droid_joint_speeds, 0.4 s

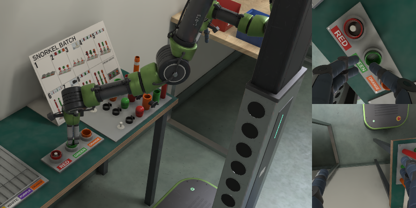R joints -7 -19 112 -40 -97 -87, 334 -260 972, 0 0 -100, 0 100 0, 126, tips 0 -75 146, 12 74 147, -12 74 147. L joints 42 6 64 40 -68 85, 415 444 835, -3 3 -100, 79 -61 -5, 18, tips 0 18 145, 12 -17 147, -12 -17 146. Torso joints 840. Base. Camera -468 1309 1984, 42 -67 -62, -80 -60 10

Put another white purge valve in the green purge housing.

[0.00, 0.00, 0.00, 0.00, 0.00, 0.00, 0.00, 0.000, 0.000, 0.000, 0.000, 0.000, 0.000, 0.000, 0.000, 0.000, -0.42, -0.40, 0.41, 0.05, 0.09, 0.12, 0.85, 0.000, 0.000, 0.000, 0.000, 0.000, 0.000, 0.000, 0.000, 0.000, 0.000, 0.000, 0.000, 0.000]
